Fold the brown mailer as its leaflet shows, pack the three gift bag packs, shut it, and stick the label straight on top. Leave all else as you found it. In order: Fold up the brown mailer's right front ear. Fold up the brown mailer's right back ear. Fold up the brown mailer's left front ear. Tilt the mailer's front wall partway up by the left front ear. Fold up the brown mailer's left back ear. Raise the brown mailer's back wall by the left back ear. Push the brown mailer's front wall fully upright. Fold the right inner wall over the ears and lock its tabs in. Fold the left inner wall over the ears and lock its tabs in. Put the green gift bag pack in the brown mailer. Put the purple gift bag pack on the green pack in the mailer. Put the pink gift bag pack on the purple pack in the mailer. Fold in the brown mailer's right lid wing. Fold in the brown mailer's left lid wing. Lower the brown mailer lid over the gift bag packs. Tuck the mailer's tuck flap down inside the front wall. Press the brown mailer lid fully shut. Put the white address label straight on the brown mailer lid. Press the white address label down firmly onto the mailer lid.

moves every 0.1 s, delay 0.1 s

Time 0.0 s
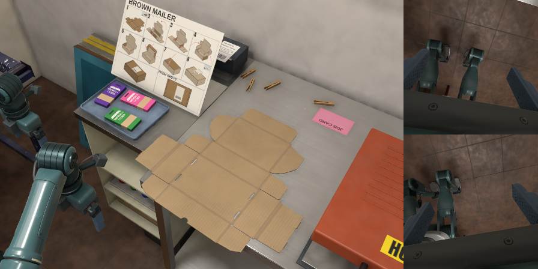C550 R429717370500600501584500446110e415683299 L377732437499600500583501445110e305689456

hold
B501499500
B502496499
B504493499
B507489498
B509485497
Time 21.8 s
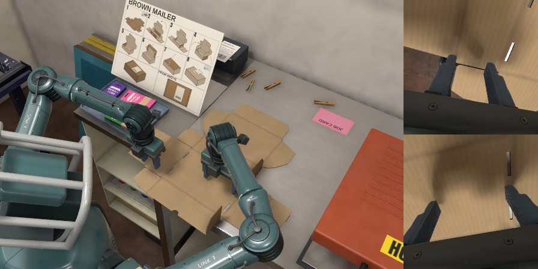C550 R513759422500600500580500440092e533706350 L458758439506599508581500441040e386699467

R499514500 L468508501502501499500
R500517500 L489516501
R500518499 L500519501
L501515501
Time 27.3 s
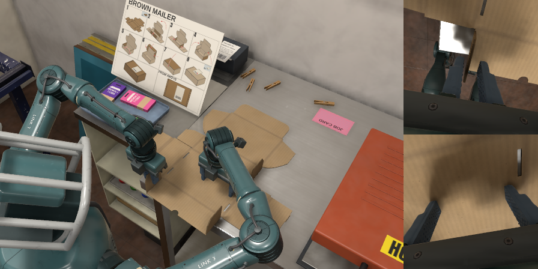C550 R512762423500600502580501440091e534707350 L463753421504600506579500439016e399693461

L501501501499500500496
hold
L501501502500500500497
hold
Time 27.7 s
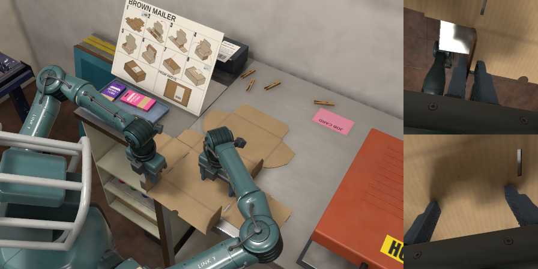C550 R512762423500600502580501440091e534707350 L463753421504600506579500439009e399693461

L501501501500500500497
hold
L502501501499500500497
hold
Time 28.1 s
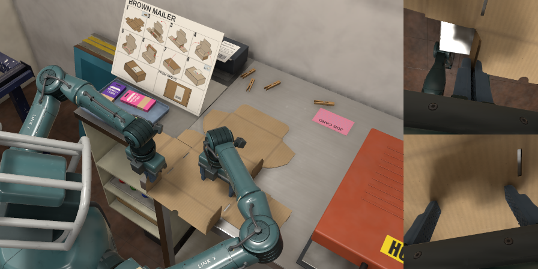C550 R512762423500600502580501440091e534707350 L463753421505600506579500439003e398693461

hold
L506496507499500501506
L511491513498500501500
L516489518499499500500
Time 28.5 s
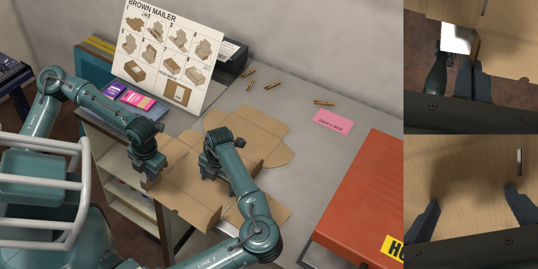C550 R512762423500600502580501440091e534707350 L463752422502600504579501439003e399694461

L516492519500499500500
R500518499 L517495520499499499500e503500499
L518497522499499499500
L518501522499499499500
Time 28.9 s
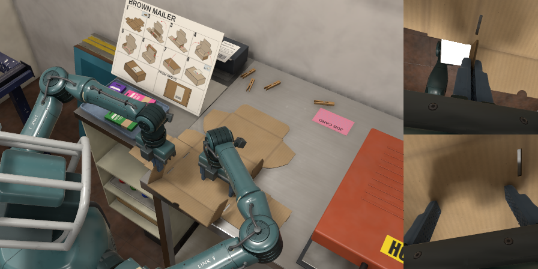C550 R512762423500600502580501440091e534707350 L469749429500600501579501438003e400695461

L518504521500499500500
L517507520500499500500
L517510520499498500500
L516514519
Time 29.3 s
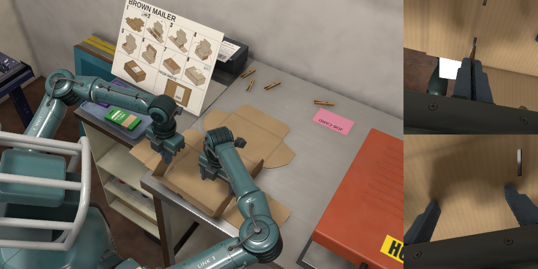C550 R512762423500600502580501439091e534707350 L474750436498600498578501438003e404697461

L514517517500499499500
L510519512
L506520507
L504517503
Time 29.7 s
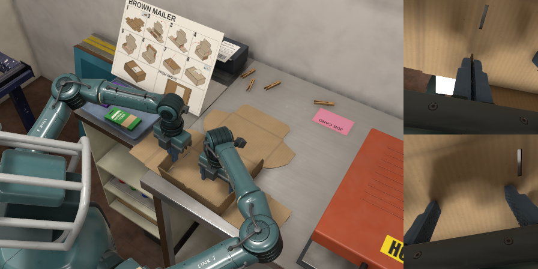C550 R512762423500600502580501439091e534707350 L478755441498600497579500439003e407701461

hold
L500509498499500500500
hold
L501501501500500500500
hold
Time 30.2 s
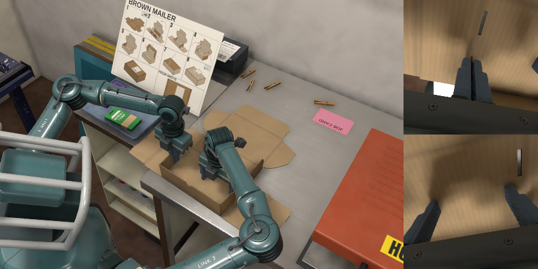C550 R512762423500600502580501439091e534707350 L479757442499600498579500439002e407702462

hold
hold
L501502501499500501538
hold
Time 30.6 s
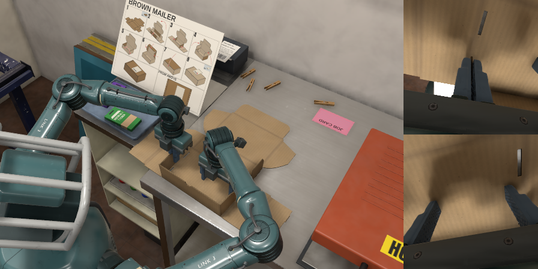C550 R512762423500600502580501439091e534707350 L479757442499600499579500439002e407702462

hold
hold
hold
hold
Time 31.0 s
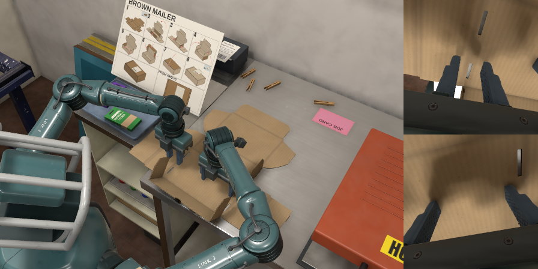C550 R512762423500600502580501439091e534707350 L479757442498600498579500439034e407703462

hold
hold
L502501502
L507500515501500499500
L513500532502501498500
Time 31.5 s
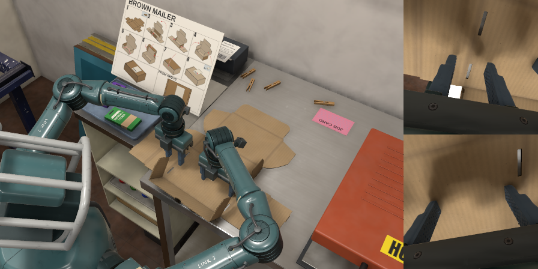C550 R512762423500600502580501439091e534707350 L479757443498600498579500439040e407703462

L508501545503501497500
L499502550505500497500
L492502551505500496500e483501508
L491503550505500496500e482501508
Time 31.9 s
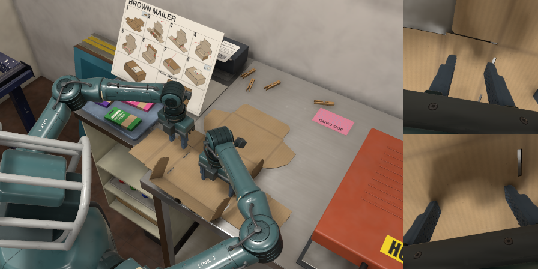C550 R512762423500600502580501439091e534707350 L481757461503600504579500438040e405705463

L491503550505500496500e484503507
L492504548505500497500
L494509533503500498500
L499516513
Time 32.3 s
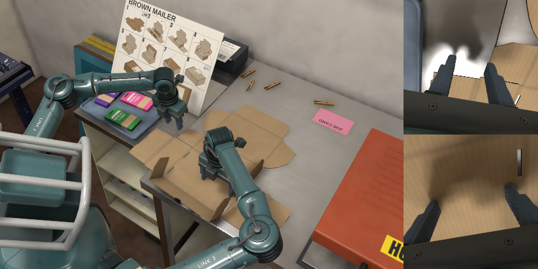C550 R512762423500600502580501439091e534707350 L477758482508599510579500438040e398706466

L501518503
L501515501
L501510501
hold
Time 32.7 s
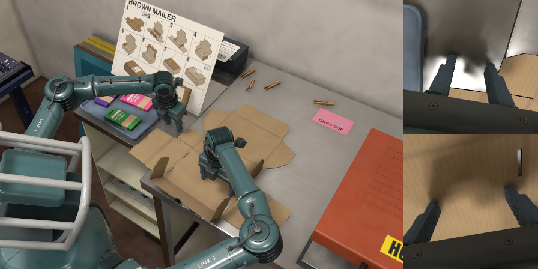C550 R512762423500600502580501439091e534707350 L476764483509599511579500438040e397709468

hold
L504505498
L506505495
L509505493
L509504493
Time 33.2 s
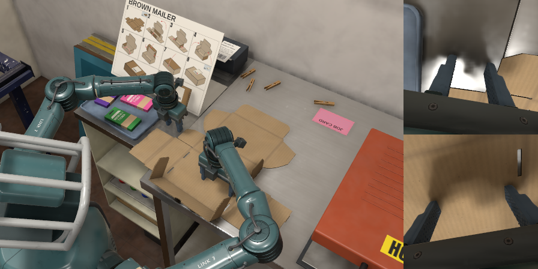C550 R512762423500600502580501439091e534707350 L477764483508599512579500438040e398709467

L508503494
L505500496
L505490497
L507480495
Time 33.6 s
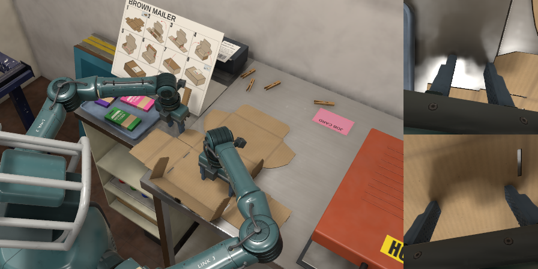C550 R512762423500600502580501439091e534707350 L478764481508599511579501439039e399709467

L511475492500500499500e507485493
L514477490
L517480487
L520485485
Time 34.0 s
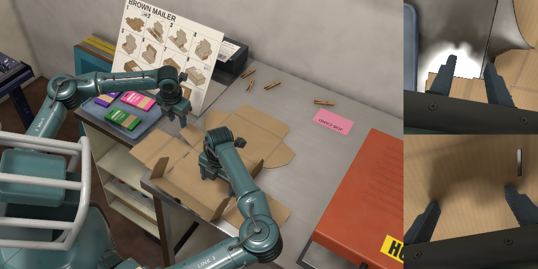C550 R512762423500600502580501439091e534707350 L481754479508599512579501439039e402704464

L522493484
L524501483
L522506484
L521510485
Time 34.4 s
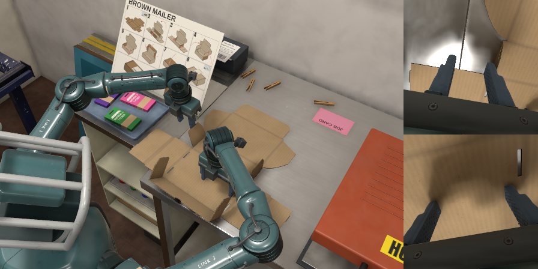C550 R512762423500600502580501439091e534707350 L489749473509599512579500439040e410703460

L521513486
L519515487
L517518489e514505492
L514521492
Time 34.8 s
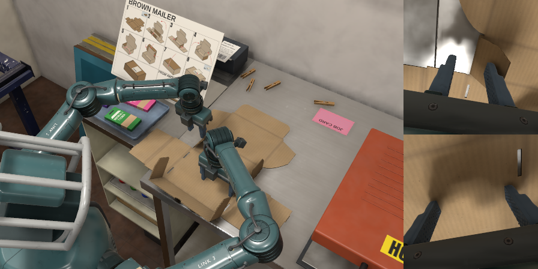C550 R512762423500600502580501439091e534707350 L497754466509599511579500439040e418705457

L510519495
L506517497
L503510500
hold
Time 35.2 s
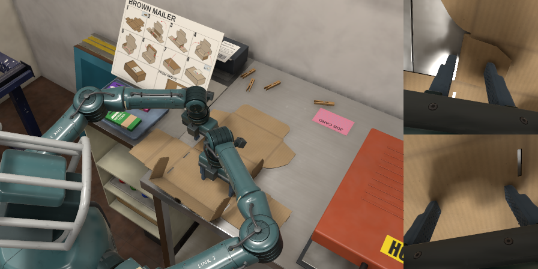C550 R512762423500600502580501439091e534707350 L501761463509599512579500439040e421708455

hold
L497486505
L492468508
L488458511
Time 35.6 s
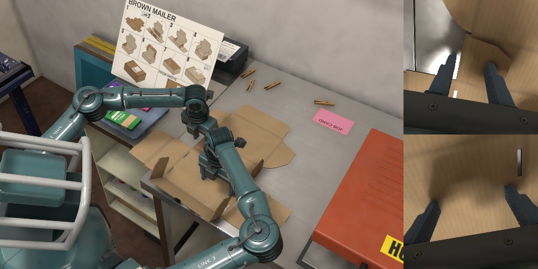C550 R512762423500600502580501439091e534707350 L500757464509599511579500439040e421708455

L490463510499500501496e494481497
L502478511496500503500
L513497509495500504500
L512520505496500504496
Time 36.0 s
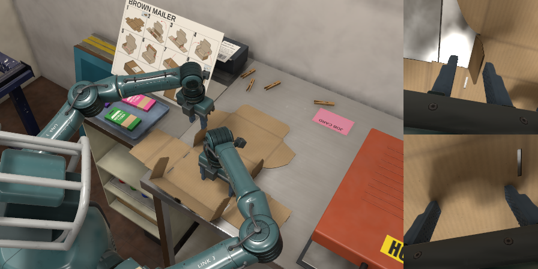C550 R512762423500600502580501439091e534707350 L498744468506599508579500439036e420701453

L505531503
L502523502500500500496
L501509501
L501502501
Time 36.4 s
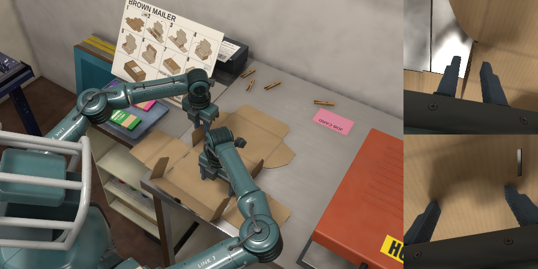C550 R512762423500600502580501439091e534707350 L500753469504600506579500439028e425707452

L501501502500500500496
hold
L501502501500500500496
hold
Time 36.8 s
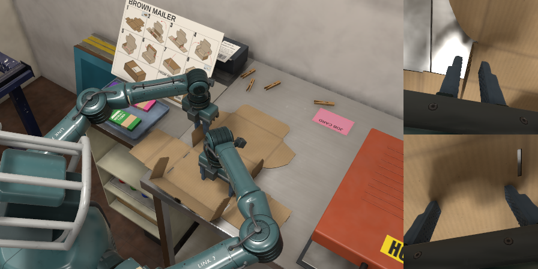C550 R512762423500600502580501439091e534707350 L500753469505600506579500439021e425707452

L501501501499500501496
hold
L502502501500500500496
L501502501
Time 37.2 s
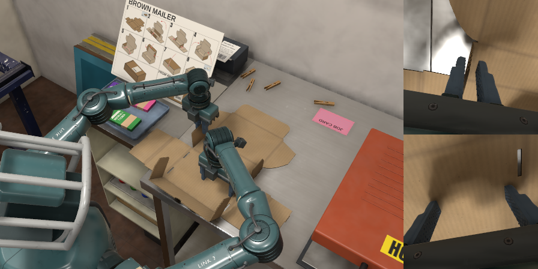C550 R512762423500600502580501439091e534707350 L500753469504600505579500439013e425707452

L501502501500500500497
hold
L501501501500500500497
hold
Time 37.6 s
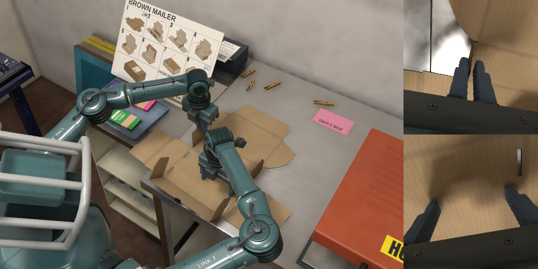C550 R512762423500600502580501439091e534707350 L500753469505600506579500439005e425707452

L501501501499500500497
hold
L501501501500500501500
L501501501500500501506
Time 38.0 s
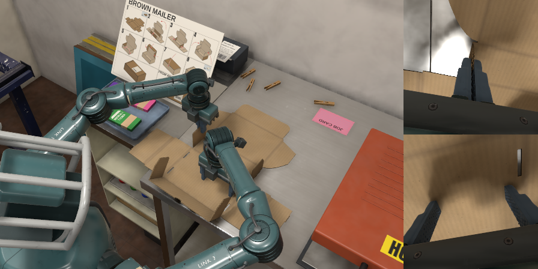C550 R512762423500600502580501439091e534707350 L500753469505600506579500438002e424707452

hold
hold
hold
L496496495500500500500
L491492488501500499500
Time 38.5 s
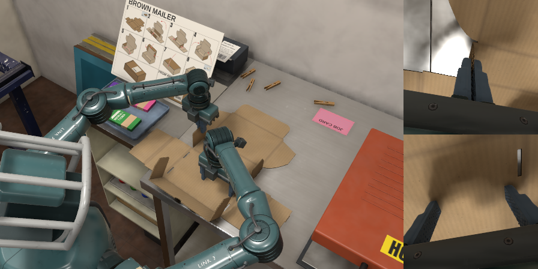C550 R512762423500600502580501439091e534707350 L500753469505600506579500438002e425707452

L487491483502500499500e480485509
L487492480501500499500
L486496479500500500500
L486499478500501500500
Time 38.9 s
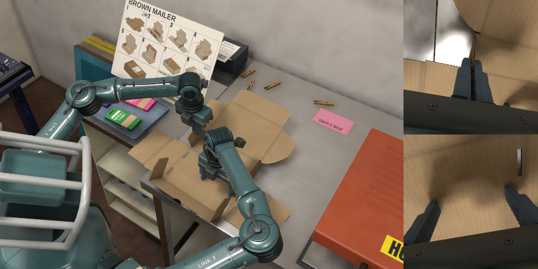C550 R512762423500600501580501441091e534707350 L496749464508599511579500439003e417702456

L486504478500501500500
L486508478499501500500
L487513479499501500500
L488517480500501500500
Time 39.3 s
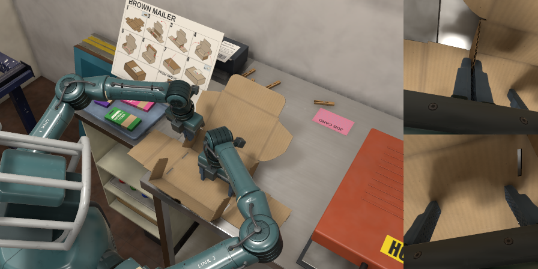C550 R512762423500600501581501441091e534707350 L490749456510598514580500439003e410699459

L490521483500501500500
L492523487
L496519492
L500514497498501501500
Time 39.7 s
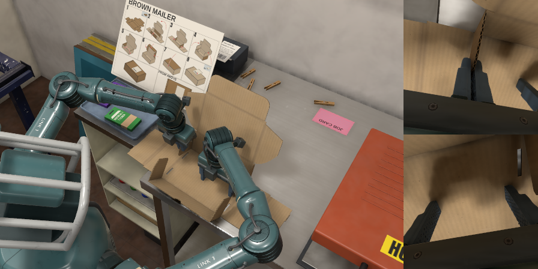C550 R512762423500600502581501441091e534707350 L485753450512598517580500439003e405699461

hold
hold
L505512500499495501504e505500498
L507514499500490500500e509500496
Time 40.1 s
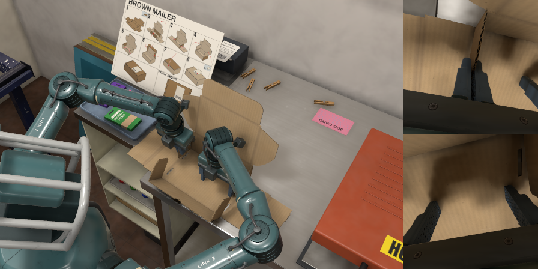C550 R512762423500600502581501441091e534707350 L484754448512598516579500439002e405700461

L507516499500488500500e510502496
R501515498498501500494 L507518501499487500500e509504497
R499499493 L508518501499487499500
R496481487 L508518503500488499500
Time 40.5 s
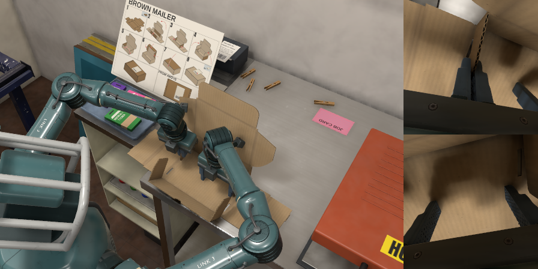C550 R512762423500600502580501441091e534707350 L485756446509597520589501454003e409698459

R493465483500500499494 L505519502499492499500
R489460479 L500521501
R483473474501500499494 L499527501
R478486469503501498500e502488474 L499530501
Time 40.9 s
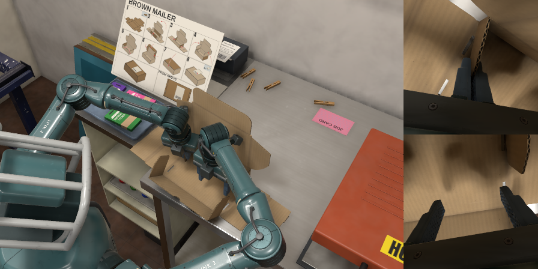C550 R508750415501600501580500441079e534702344 L488759447509597522593499464003e411699458

R474493465504500497494 L499525501
R473497464504500497500
R473501465504500497494
R475506467503500498500
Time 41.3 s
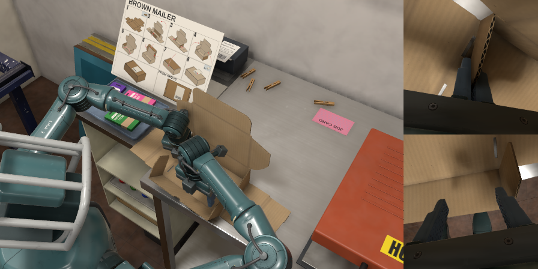C550 R497745400506600507580500440067e535698333 L488763447509597522593499464002e412701459

R484522479502500499494e502502489
R495534493
R506519507500500500494
R512496516
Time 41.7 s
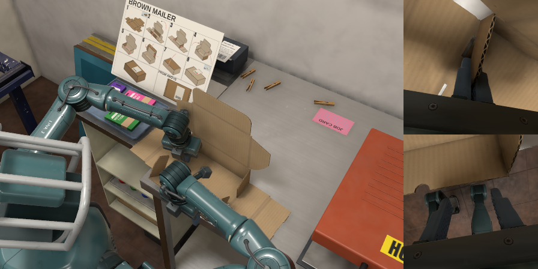C550 R490753390509599512580500440055e536699328 L488763447509597522593499464002e412701459

R515485521499500500494
R517485522
R518489525500500500494
R518494524 L499517501500500501500
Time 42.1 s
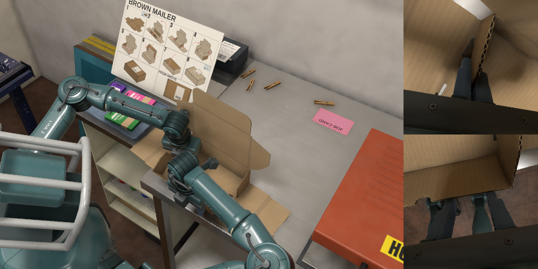C550 R496749397509599511580499440043e536699331 L488763447509597522593499464002e412701459

R512498516501500500494 L499517501505500500500
R505500507 L499517501510500498500
R502500502500499500494 L499516501514500496500
L498516500516500495500
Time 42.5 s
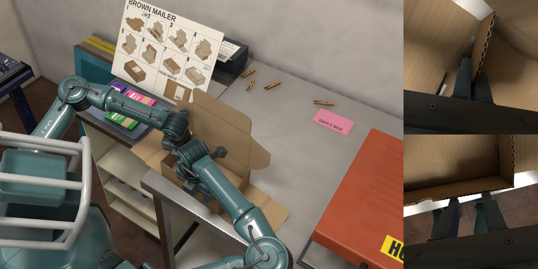C550 R500747403509599511580500440031e535699334 L488762447511596526593499464003e412700458

R501501502500500500494 L498516500516500495500e506491492
L498516499514500496500
R501501501501500500494 L498517499508500498500
hold
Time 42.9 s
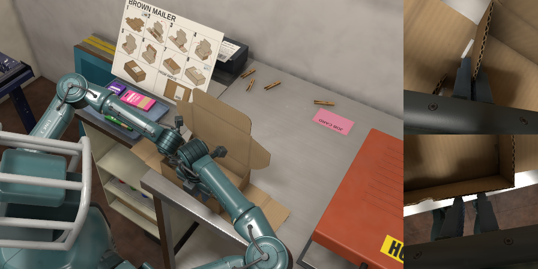C550 R500747403508599511580500440019e535699334 L488762447518587545593499464003e413695455

R501501501500500500496
hold
R501501502500500500497
hold
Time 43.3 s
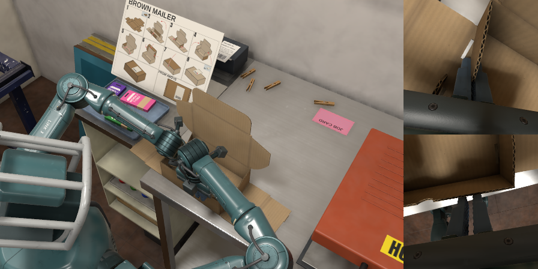C550 R500747403508599511580500440008e535699334 L488762447518587546593500464002e413695455

R503501499
R515502486500501500500e504503479
R529503470499502501500e507509460
R539504465497502501500e507514455
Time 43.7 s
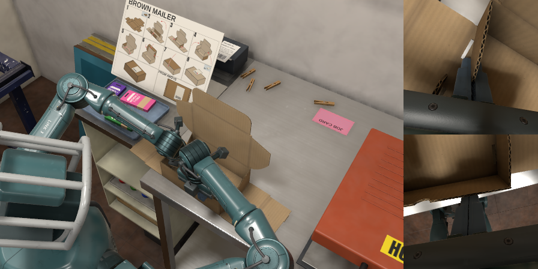C550 R503747401508599511580500440000e536700331 L488762447518587546593500464002e413695455

R544504471496502501500e504515463
R549505484495502500500e502511478
R553506495494501498500
R555506502494500497500
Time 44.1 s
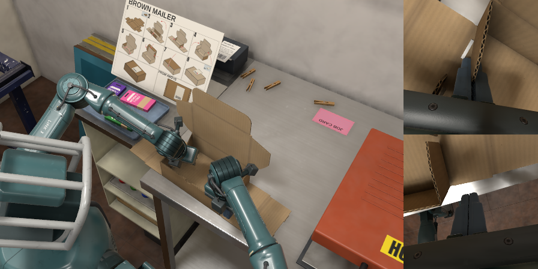C550 R521749389507600506578498437000e538706315 L488762447518587546593500464002e413695455

R555505504494500497500
R554505505494500497500
R555506505494500497500
R555506506494500497500
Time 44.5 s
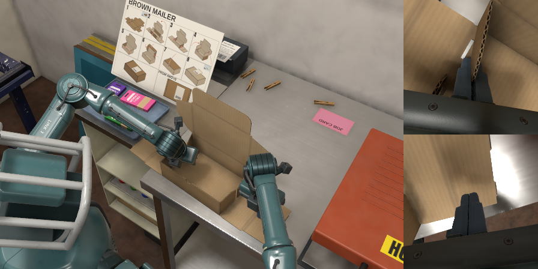C550 R545751390511599497578490438000e539708318 L488762447518587546593500464002e413695455

R553506506494500497500
R534517504496500498500
R513529502e502507505
R502528502
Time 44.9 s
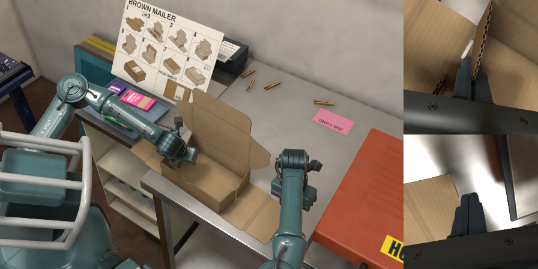C550 R565755392513599489577483438000e540710325 L488762447518587546593500464002e413695455

R500518502
R500509501
hold
hold
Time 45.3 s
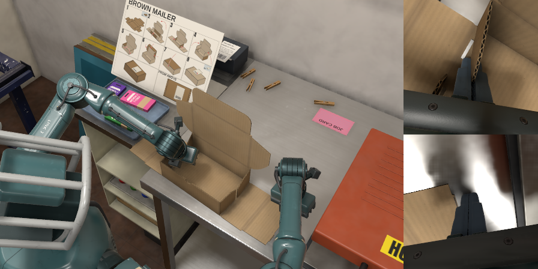C550 R565762392514598490577483439000e540711325 L488762447518587546593500464002e413695455

R495506507502500504500
R489505511505500507500
R489504512
R494500507
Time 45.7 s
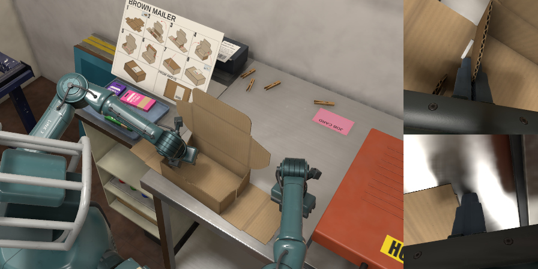C550 R564762393510599493577488438000e540712325 L488762447518587546593500464002e413695455

R495493506501500502500
R494484507503500503500
R492479509505499506500
R490478511507499509500
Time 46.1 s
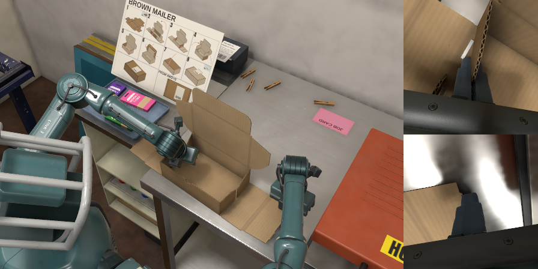C550 R563759394508600494577490437000e540711325 L488762447518587546593500464002e413695455

R487480513508499510500
R484484515508500510500
R480488518510500512500
R476494519511500514500
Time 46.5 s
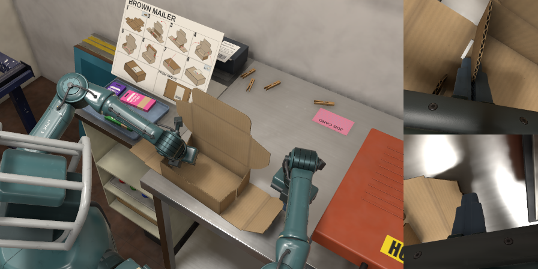C550 R559750397496600504578506437000e540710325 L488762447518587547593500465002e413695455

R470502517511499515500
R466509512510499514500
R477510503507500508500e501507484
R488515496
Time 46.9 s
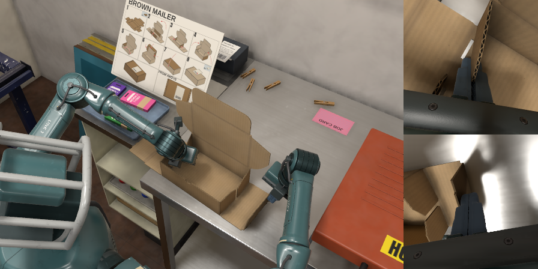C550 R548748403477595519574530440000e541713322 L488762447518587547594500465002e413695455

R494519494499499500500
R496521493
R496521493499500500500
R496521493499500499500
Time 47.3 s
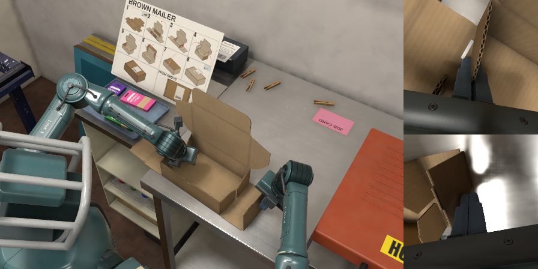C550 R544755400475595521574532441000e541715317 L488762447518587547594500465002e413695455

R498514497
R499507500499500500500
hold
hold
